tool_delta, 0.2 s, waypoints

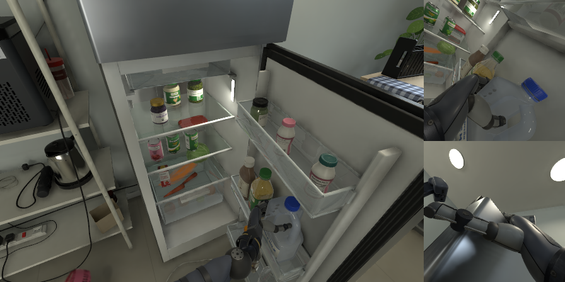R 332 230 306, -100 0 5, 0 -100 0, 66, tips 122 1 32, 23 80 104, 5 84 111, -13 79 106, -31 100 104. L 221 588 388, 94 18 28, 29 -1 -96, 61, tips 14 -6 124, 20 -82 125, 3 -82 125, -13 -83 122, -28 -82 109. Base. Head 0 37. Camera 1349, 0 60 80, 100 0 0

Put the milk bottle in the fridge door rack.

R501497501500499501501t501499499i500500500m500500500r499500500l498497502 L494500501500500499486t508451488i500526495m502514496r501507499l500503500 B500500500
